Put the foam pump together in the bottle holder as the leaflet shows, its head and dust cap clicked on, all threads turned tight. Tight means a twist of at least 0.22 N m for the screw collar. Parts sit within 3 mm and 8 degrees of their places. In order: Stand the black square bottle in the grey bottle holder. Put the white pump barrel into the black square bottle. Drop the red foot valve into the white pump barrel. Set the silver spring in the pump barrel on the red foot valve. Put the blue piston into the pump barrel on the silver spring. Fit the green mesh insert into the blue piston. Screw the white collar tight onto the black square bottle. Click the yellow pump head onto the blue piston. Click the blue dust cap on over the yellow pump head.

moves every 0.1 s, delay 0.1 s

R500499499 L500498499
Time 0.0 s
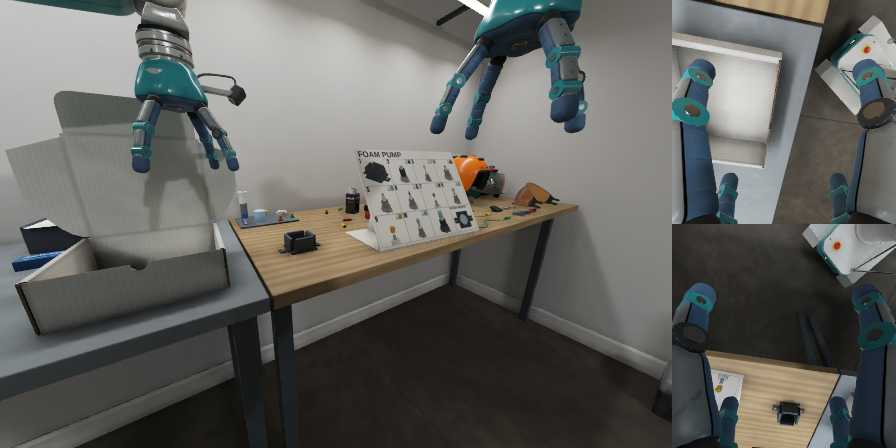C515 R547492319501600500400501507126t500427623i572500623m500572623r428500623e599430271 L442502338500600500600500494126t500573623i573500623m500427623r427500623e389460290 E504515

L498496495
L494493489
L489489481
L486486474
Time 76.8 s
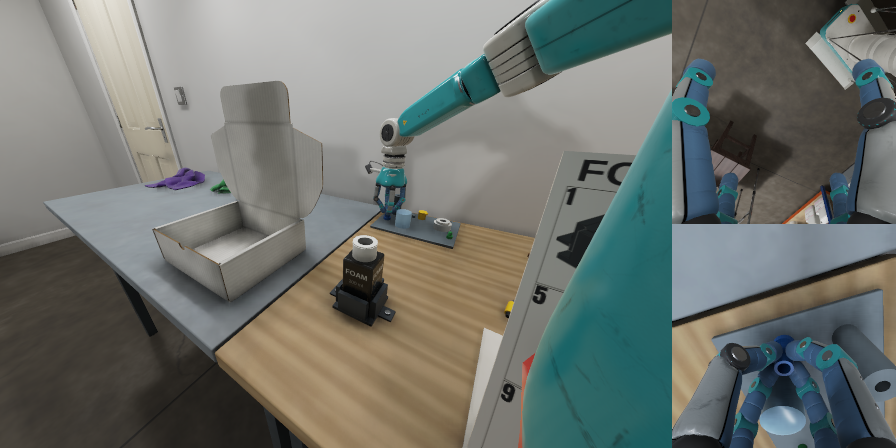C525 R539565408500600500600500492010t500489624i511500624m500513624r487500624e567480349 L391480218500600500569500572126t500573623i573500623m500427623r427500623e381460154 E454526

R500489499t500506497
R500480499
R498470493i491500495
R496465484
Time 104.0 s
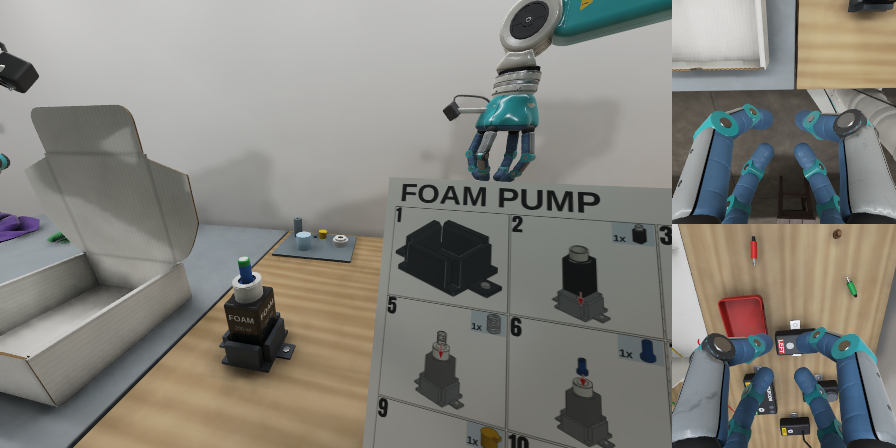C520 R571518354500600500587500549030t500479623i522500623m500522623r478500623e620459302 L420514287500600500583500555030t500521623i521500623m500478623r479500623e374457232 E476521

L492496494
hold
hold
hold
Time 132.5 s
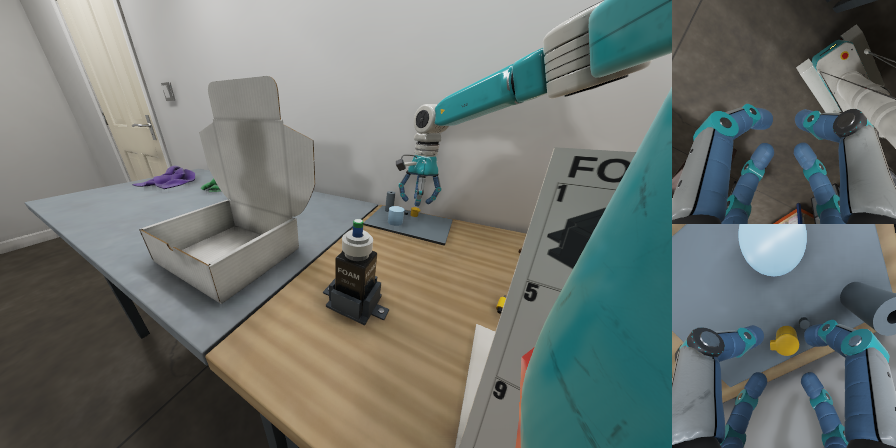C526 R560561408500600500525500597048t500469623i531500623m500531624r469500624e584484344 L402510252500600500557500582030t500521623i521500623m500478623r479500623e381455183 E454526

hold
R501499500501500499500
hold
R500498499
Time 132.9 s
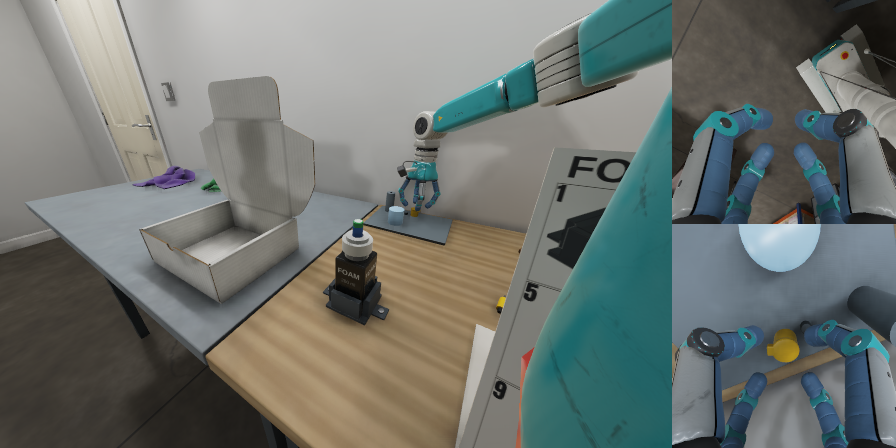C526 R560563409500600500520500598048t500469623i531500623m500531624r469500624e583486344 L402510252500600500557500582030t500521623i521500623m500478623r479500623e381455183 E454526

hold
hold
R500506500500498501500t500504500i496500500m500495499r505500499
R500514501500496501500t500505500i495500500m500494499r506500499
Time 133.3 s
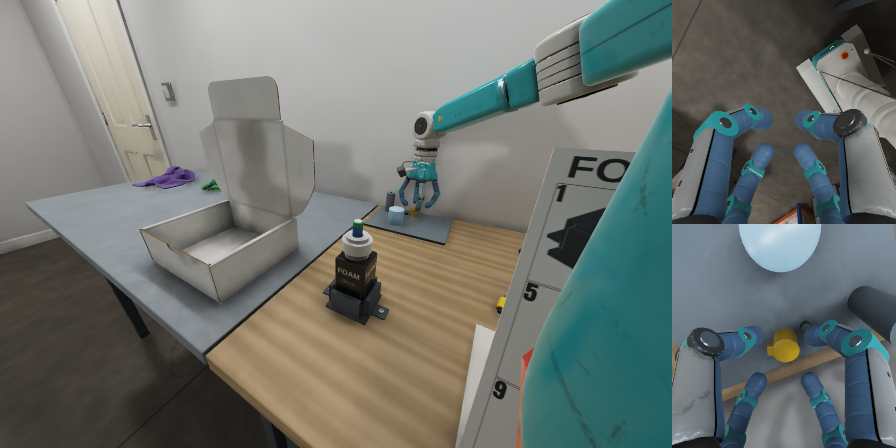C526 R560563409501600500521500598048t500469623i531500623m500531624r469500624e583485344 L402510252500600500557500582030t500521623i521500623m500478623r479500623e381455183 E454526

R499516501500495500500t500505500m500494500r505500500
R500511500500496500500t500505500i495500500m500495500r504500500
R500505499500497500500t500505500i495500500m500495500r504500500
R502503498t500505500m500495500r505500500
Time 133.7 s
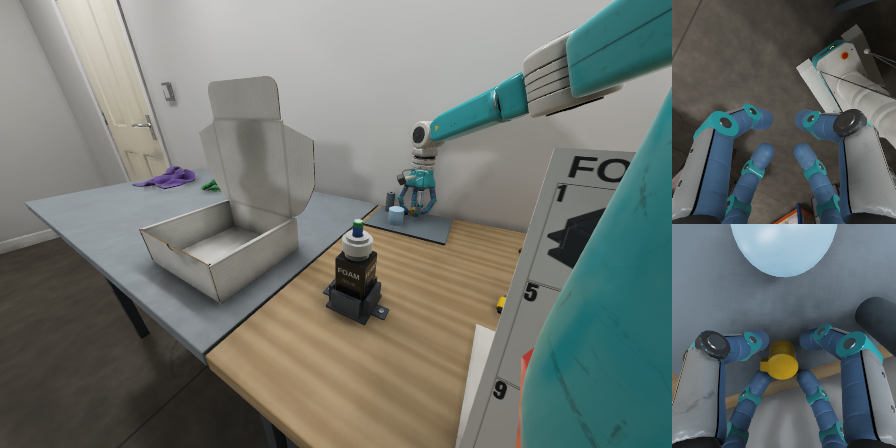C526 R560569409499600500514500599034t500476623i525500622m500524623r475500623e580490345 L402510252500600500557500582030t500521623i521500623m500478623r479500623e381455183 E454526

Rt500505500i497500501m500495500r505500500
Rt500505500i497500501m500495500r505500500
Rt500505500i496500501m500495500r505500500
Rt500505500m500495500r505500500
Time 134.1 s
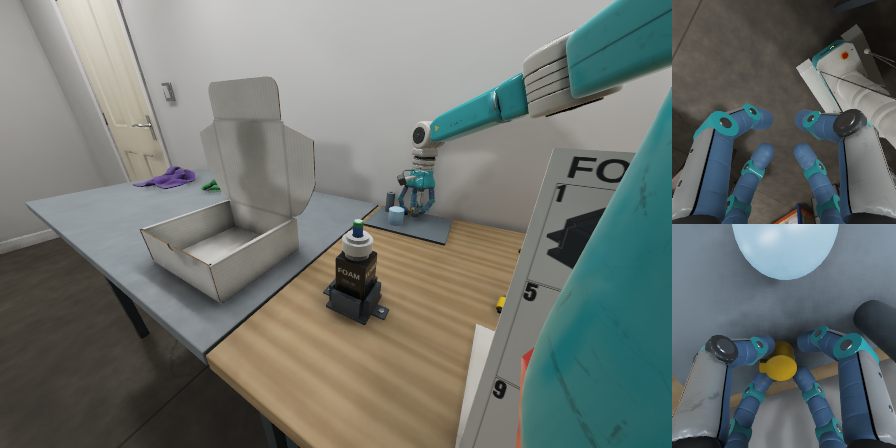C526 R560569409499600500513500599024t500481623i523500623m500519623r480500623e580489345 L402510252500600500557500582030t500521623i521500623m500478623r479500623e381455183 E454526

Rt500505500i495500500m500494500r505500500
Rt500499500i495500500m500499499r501500500
R503504499t500499499i495500500r500500499
Ri496500500
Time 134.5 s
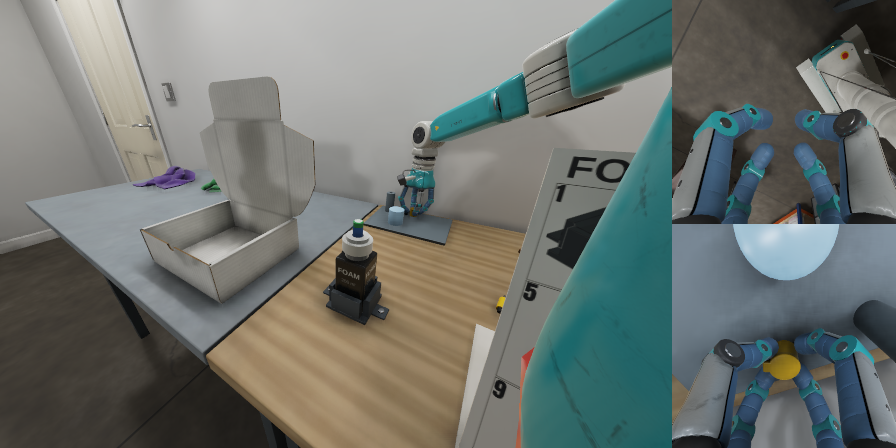C526 R560569409499600500513500599019t500484624i520500623m500517624r483500624e581489345 L402510252500600500557500582030t500521623i521500623m500478623r479500623e381455183 E454526

Ri496500501
hold
R501500499t500507497i494500497m500490495r511500495
R501492499t500519489i477500485m500473483r528500483
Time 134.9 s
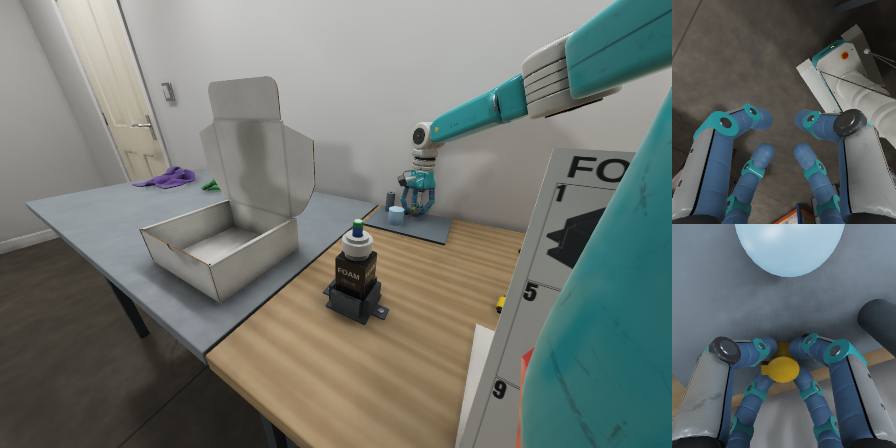C526 R560569409499600500513500599021t500483623i515500623m500517623r482500623e580490344 L402510252500600500557500582030t500521623i521500623m500478623r479500623e381455183 E454526

R500481499t500528479i465500469m500462467r539500467
R498467495500499500500t500524484i469500476m500467475r533500475
R494459489500497500500t500521487i473500480m500470479r530500478
R488458479500496500500
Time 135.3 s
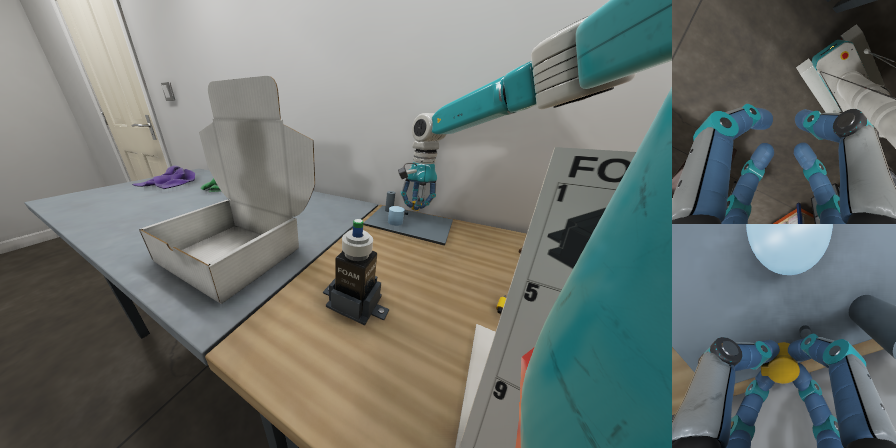C526 R560562408500600500513500599015t500486622i514500621m500515622r485500622e583485344 L402510252500600500557500582030t500521623i521500623m500478623r479500623e381455183 E454526

R482461469500495500500
R478468462500494501500t500522486i471500479m500469477r532500476
R475474458500494501500t500525482i468500474m500465472r535500471
R473479456499493501500t500527480i465500470m500463468r538500467
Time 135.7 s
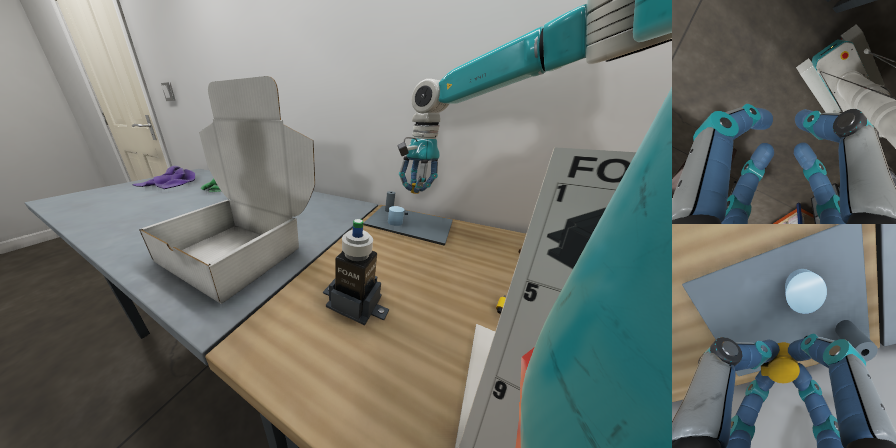C526 R552546396500600500505500600016t500485622i514500621m500515622r485500622e593471340 L402510252500600500557500582030t500521623i521500623m500478623r479500623e381455183 E454526

R473482455499493500500t500528478i464500467m500462465r539500464
R473485454500493500500
R473487454500492501500t500524484i469500475m499467474r534500473
R472487453499492501500t500520488i473500481m499471480r530500479
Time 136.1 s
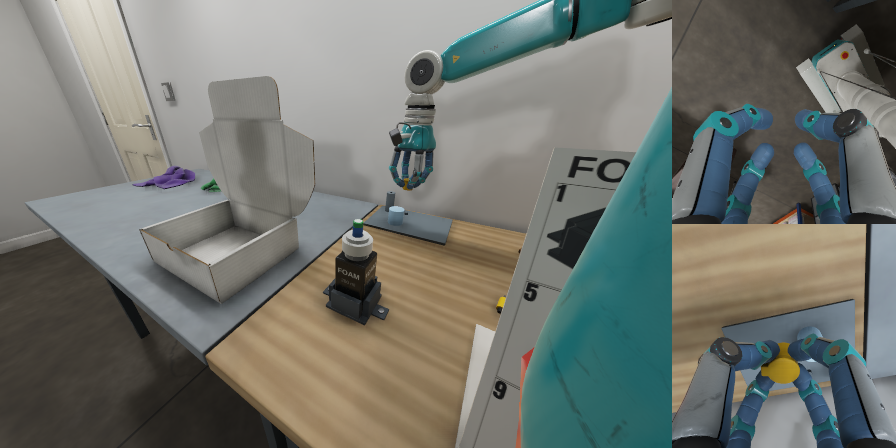C526 R539538375499600500494500600015t500486621i514500621m500514622r485500622e597463336 L402510252500600500557500582030t500521623i521500623m500478623r479500623e381455183 E454526

R473488453499493501500m499470479r530500478
R472488454499493501500m499470479e495496503
R472488454499493500500e490500507
R473487454500493500500e488506509
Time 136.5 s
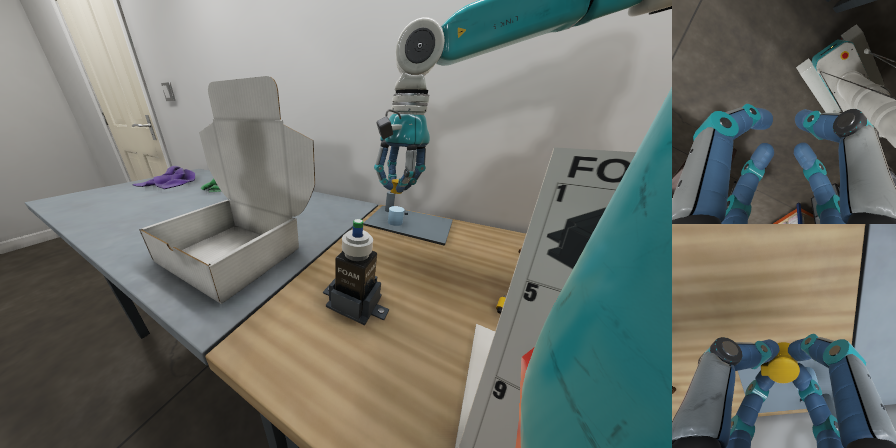C526 R528534357498600499484500599016t500485622i514500621m500514622r485500622e596462336 L402510252500600500557500582030t500521623i521500623m500478623r479500623e381455183 E454526

R473488454500493501500e484510511
R473488454499494501500
R474489456499495501500
R477492461499496500500
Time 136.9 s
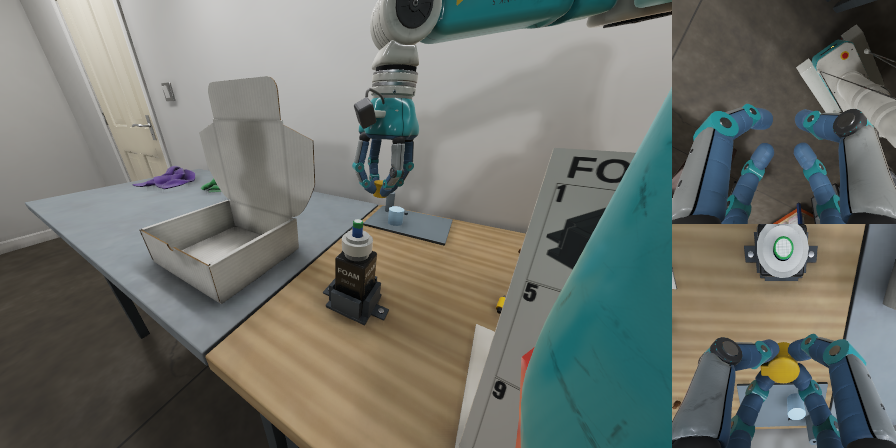C526 R516529337497600499474500597016t500485622i514500621m500514622r485500622e589465341 L402510252500600500557500582030t500521623i521500623m500478623r479500623e381455183 E454526

R481497468499497500500t500521487m499471480
R488506479500498500500m499471480
R495512490500499501500m499471480
R499508497m499471479
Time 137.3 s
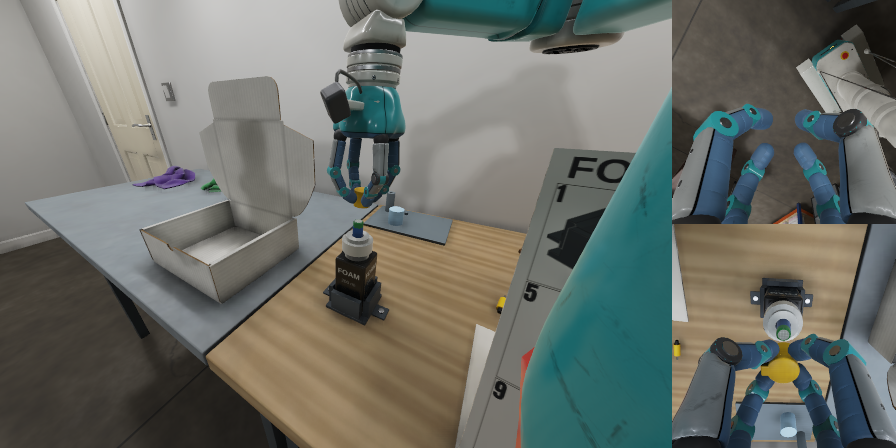C526 R508529324498600499470500595016t500485622i514500621m500515622r485500622e578471346 L402510252500600500557500582030t500521623i521500623m500478623r479500623e381455183 E454526

R500502499m499471479
Rm499471480
Rm499471480
Rm499471480
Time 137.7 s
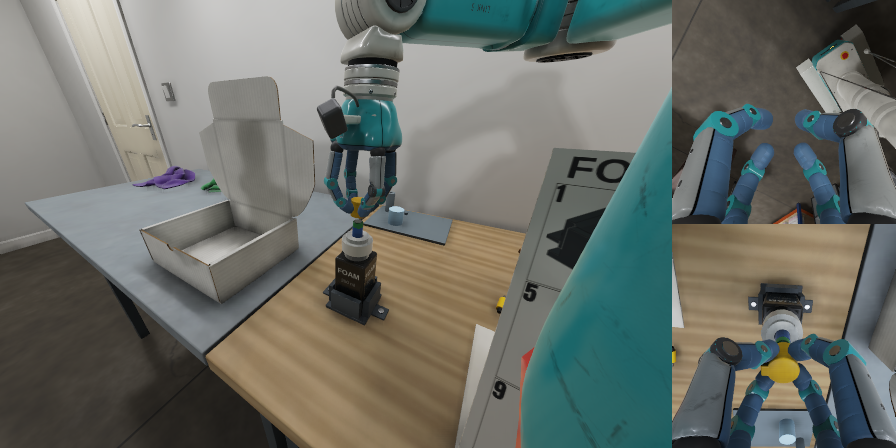C526 R507531323497600499469500595016t500485622i514500621m500515622r485500622e578473346 L402510252500600500557500582030t500521623i521500623m500478623r479500623e381455183 E454526

R501500499501500498500m499471480
R500500498502500497500m499471480
R499502499m498471480
R499505499m498471480
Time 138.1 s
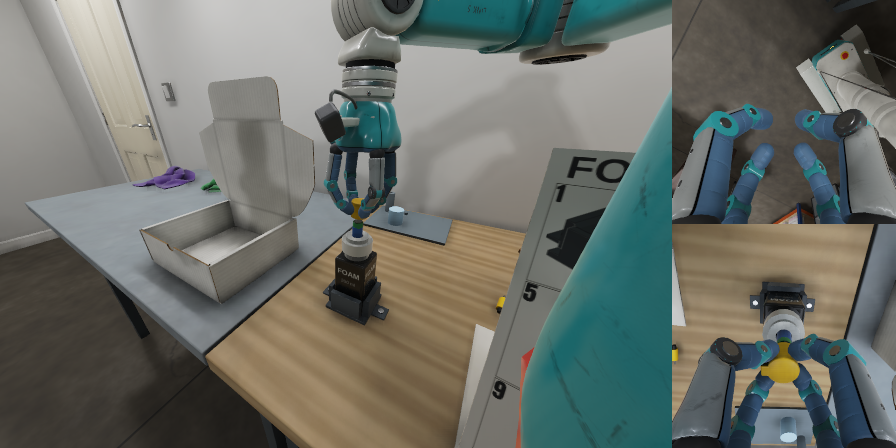C526 R507531323499600500469500595016t500485622i514500621m500515622r485500622e575474347 L402510252500600500557500582030t500521623i521500623m500478623r479500623e381455183 E454526

R500506499m498471480
R501506499m498471480
R501507500m498471480
R501507500m498471480
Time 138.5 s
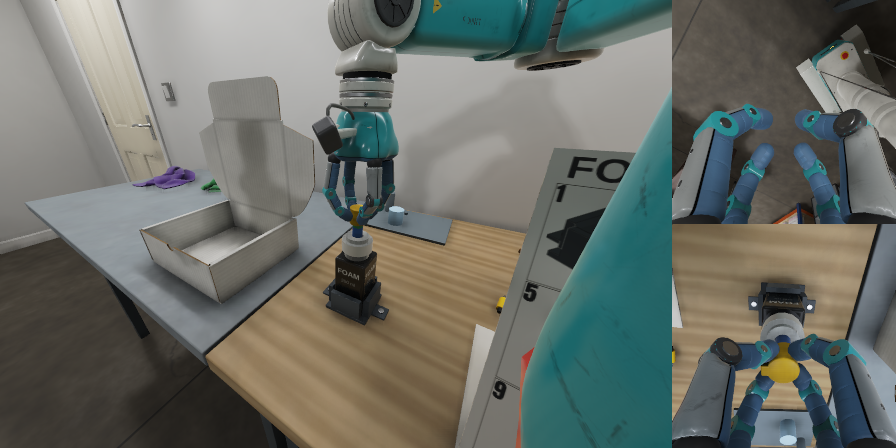C526 R507534323499600500469500595016t500485622i514500621m500515622r485500622e575475347 L402510252500600500557500582030t500521623i521500623m500478623r479500623e381455183 E454526

R500508500m498471480
R500510499t500522485i471500478m498469477r532500475
R501511499t500525483i468500474m498466473r535500471
R501512500t500527480i465500470m498463469r538500467
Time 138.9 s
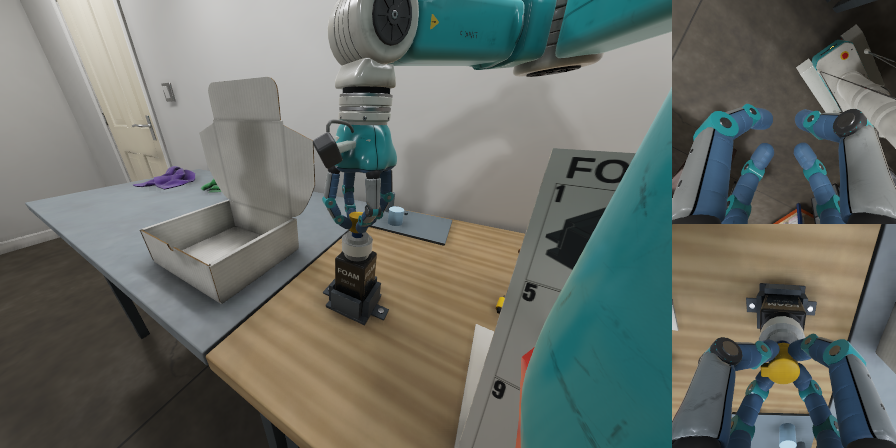C526 R507537323499600501469499595015t500485622i514500621m500515622r485500622e575477347 L402510252500600500557500582030t500521623i521500623m500478623r479500623e381455183 E454526

R501512500t500528479i464500467m499462466r539500465
R501512500r538500466
Rt500528479i464500468m500462466
R501510500
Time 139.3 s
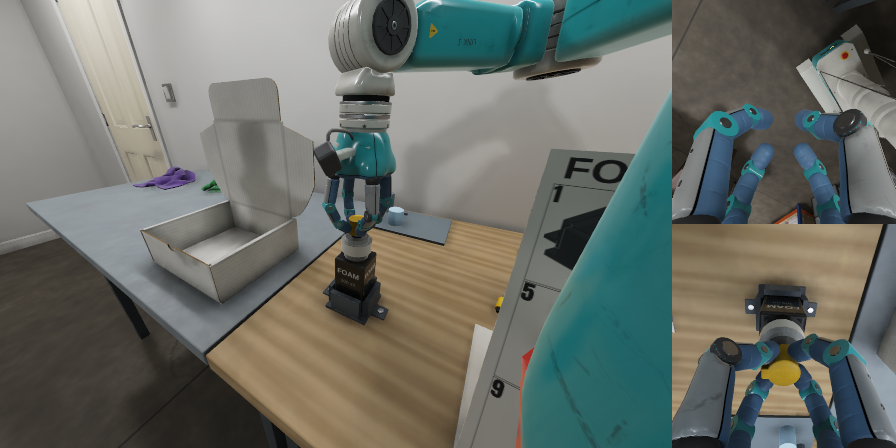C526 R507539323499600501469499595015t500486621i513500620m500514621r485500621e575478348 L402510252500600500557500582030t500521623i521500623m500478623r479500623e381455183 E454526

R501504500
R501498500
R501498500
R501498500
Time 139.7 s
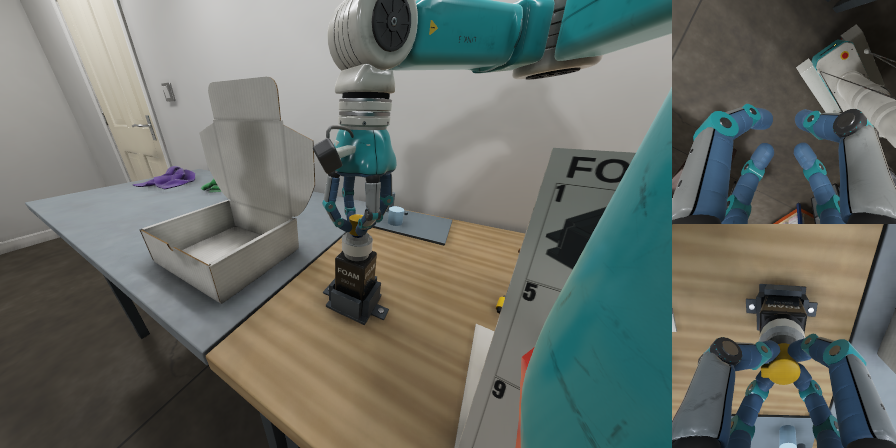C526 R507538323500600500469500595015t500486621i514500621m500514621r485500621e575478347 L402510252500600500557500582030t500521623i521500623m500478623r479500623e381455183 E454526

R501498499t500526482i467500472m500464470r536500471
Rt500525482i467500473m500465471r535500471
Rt500518489i476500484m500474483r526500483
R500499500500501500500t500506497i491500496m500490496r510500496
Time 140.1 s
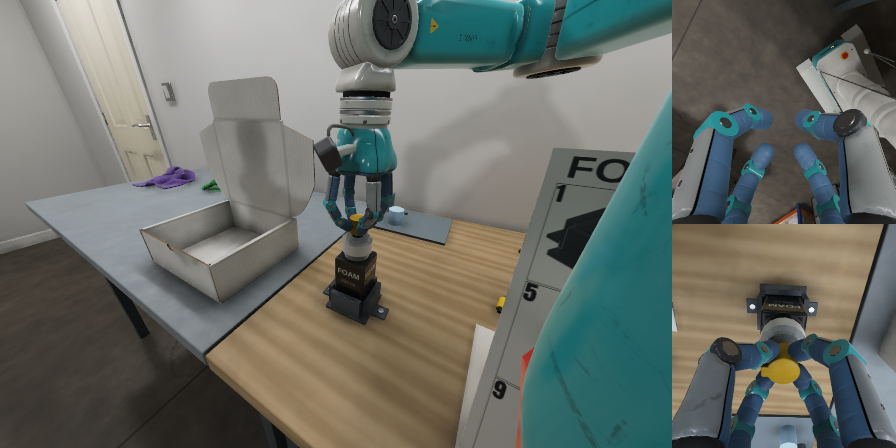C526 R507538323499600500469500595015t500486621i514500621m500514621r485500622e575478347 L402510252500600500557500582030t500521623i521500623m500478623r479500623e381455183 E454526

R500499499500502500500t500499500i501500500m500501500r499500500
R501499499t500498500i501500500m500502500r499500500
R501499500500501500500t500498499i502500499m500502499r498500499
R501499500500501500500t500497499i503500499m500503499r497500499
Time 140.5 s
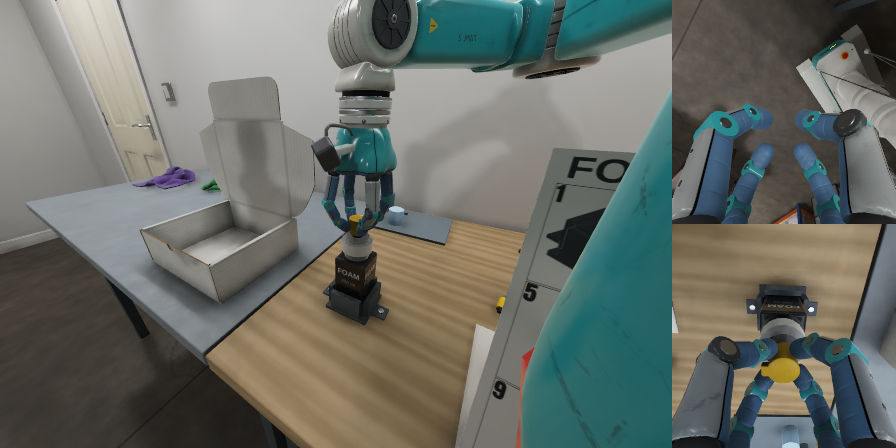C526 R507538323500600500471500596021t500483622i516500622m500517622r482500622e575478347 L402510252500600500557500582030t500521623i521500623m500478623r479500623e381455183 E454526

R500498499500501500500t500486501i514500501m500514500r486500500
R500490499500499500500t500482502i520500502m500519501r481500501
R501481500500498500500i516500502r485500501
R504473505500500500500i510500501
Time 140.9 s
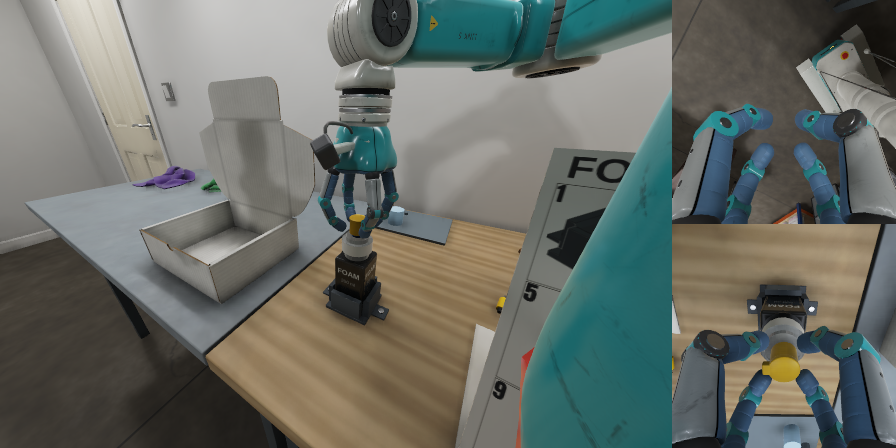C526 R507535323500600500471500596048t500468623i530500623m500530623r469500623e575476347 L402510252500600500557500582030t500521623i521500623m500478623r479500623e381455183 E454526

R507470512500504500500t500497500
R514481526500509500500
R520495539500513500500e529481487
R522506545500516500500r499500500
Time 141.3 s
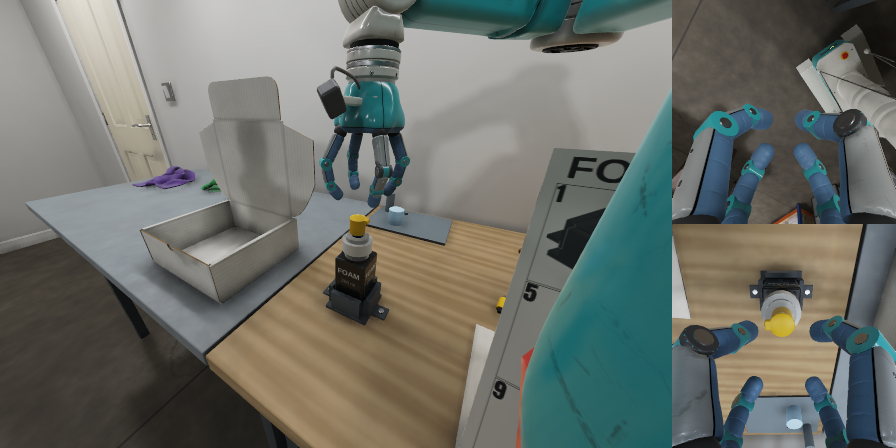C526 R511526331500600500480500598059t500464623i536500623m500536623r464500623e584467344 L402510252500600500557500582030t500521623i521500623m500478623r479500623e381455183 E454526

R522512545500517500500
R522514544500518500500
R522515545500519500500
R522514544500519500500
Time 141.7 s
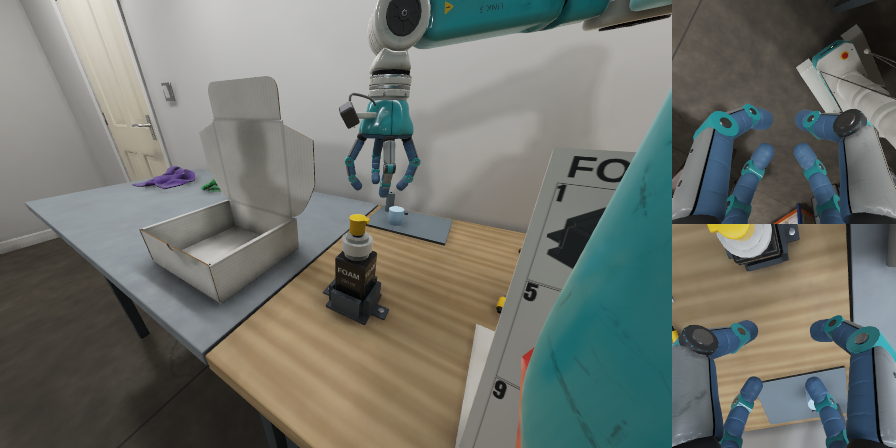C526 R520532351500600500506500600059t500464623i536500623m500536623r464500623e592465340 L402510252500600500557500582030t500521623i521500623m500478623r479500623e381455183 E454526

R522514544501519500500
R522515544501519500500
R522515544500520500500
R522515544500519500500
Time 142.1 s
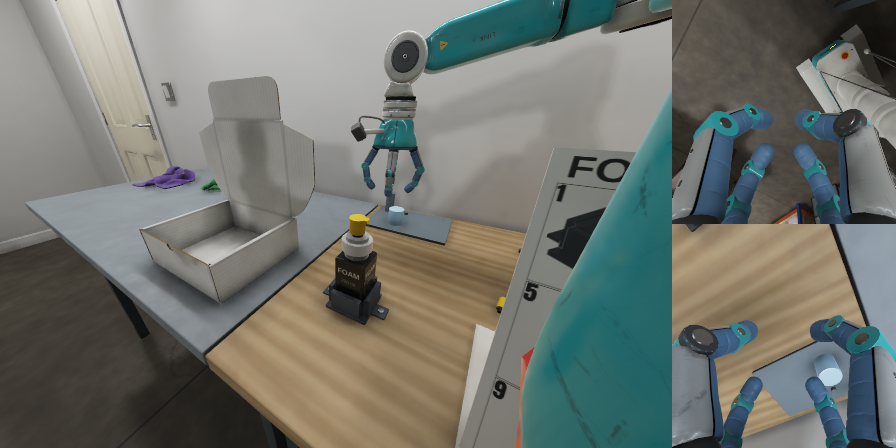C526 R530539370500600500534500594059t500464623i536500623m500536623r464500623e593467339 L402510252500600500557500582030t500521623i521500623m500478623r479500623e381455183 E454526

R521515544500518500500
R520517542500516500500
R519521537500515500500
R515524529501512500500
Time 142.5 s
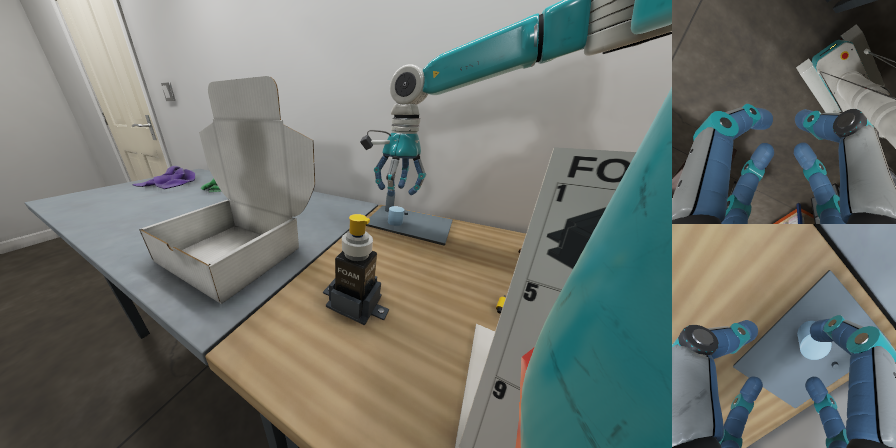C526 R538545387500600499555501583059t500464623i536500623m500536623r464500623e590472341 L402510252500600500557500582030t500521623i521500623m500478623r479500623e381455183 E454526

R511524520501509500500
R506521512501506500500
R502517505
R501509500500501500500
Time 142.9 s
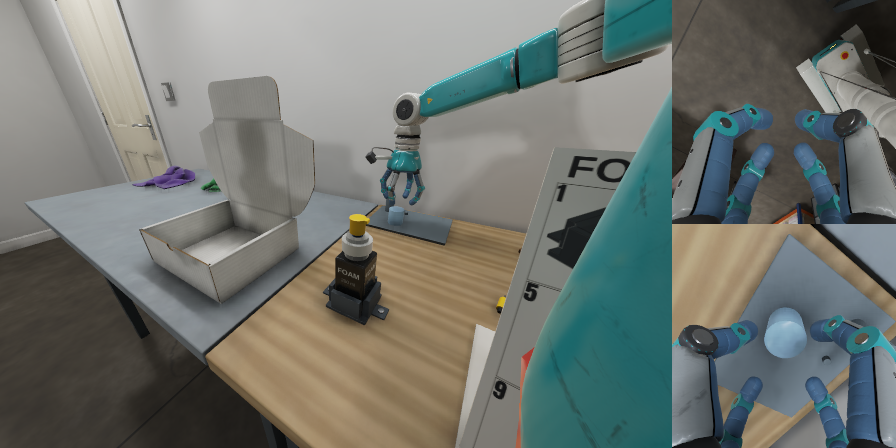C526 R543556397500600500567500574059t500464623i536500623m500536623r464500623e586480343 L402510252500600500557500582030t500521623i521500623m500478623r479500623e381455183 E454526

hold
hold
hold
R498506500t500504500i496500500m500497500r504500500
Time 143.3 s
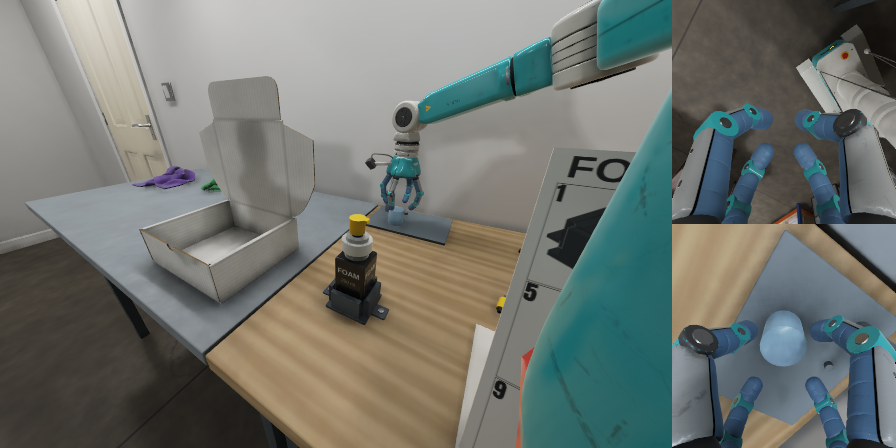C526 R543558397500600500567500574059t500464623i536500623m500536623r464500623e586480343 L402510252500600500557500582030t500521623i521500623m500478623r479500623e381455183 E454526

R497513500t500505500i495500500m500496500
R498515499t500505500i495500500r504500500
R499512499t500505500i495500500m500496500r504500500
R500506499t500505500i495500500m500496500r504500500
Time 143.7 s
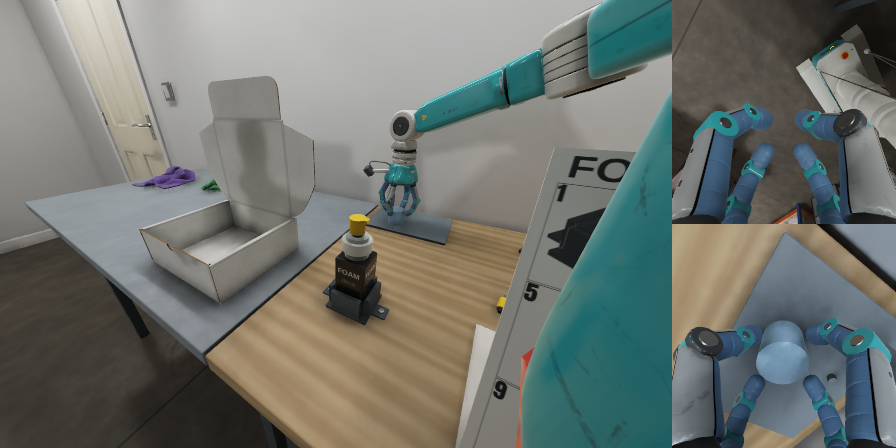C526 R542564397500600500567500574051t500469623i532500623m500533623r467500623e584483344 L402510252500600500557500582030t500521623i521500623m500478623r479500623e381455183 E454526

Rt500505500i495500500m500496500r504500500
Rt500505500i495500500m500496501r504500501
Rt500505500i495500500m500496501r504500501
Rt500505500i495500500m500496500r505500500
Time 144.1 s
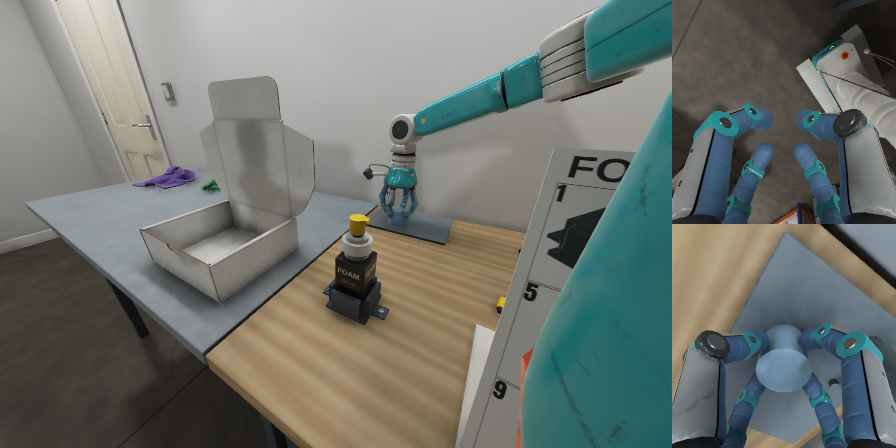C526 R542565396500600500567500574040t500475623i526500623m500529623r472500623e584484344 L402510252500600500557500582030t500521623i521500623m500478623r479500623e381455183 E454526

Rt500501500i495500500r506500500
Rt500502499i497500499m500496499r504500499
Rt500506498i492500497m500490497r509500497
Rt500507497i491500496r509500496
hold
R501497499
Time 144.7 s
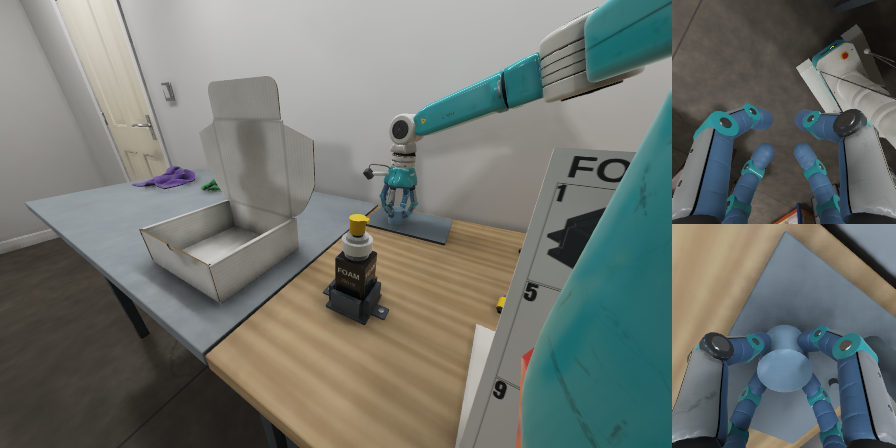C526 R542565397500600500567500574036t500477623i524500623m500527623r474500623e584484344 L402510252500600500557500582030t500521623i521500623m500478623r479500623e381455183 E454526

R501490500m500491497
R500481499
R498470494e507480498
R495463488
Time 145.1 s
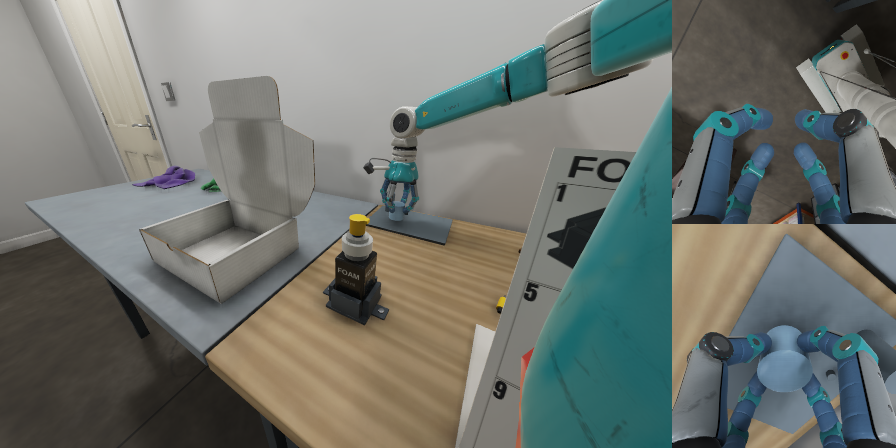C526 R542560396500600500567500574036t500477623i523500623m500527623r474500623e585482344 L402510252500600500557500582030t500521623i521500623m500478623r479500623e381455183 E454526

R490463477500499500500
R485466467500498500500
R482470460
R480474457500498501500
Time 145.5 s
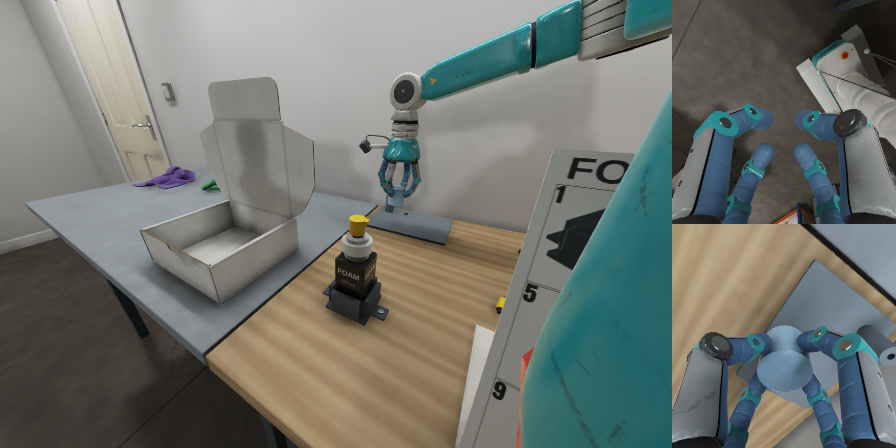C526 R535544383500600500566500575036t500477623i523500623m500527623r474500623e591470340 L402511252500600500557500582030t500521623i521500623m500478623r479500623e381455183 E454526

R480477456499498501500
R480478456499498500500
R480478456
R480478456499498501500
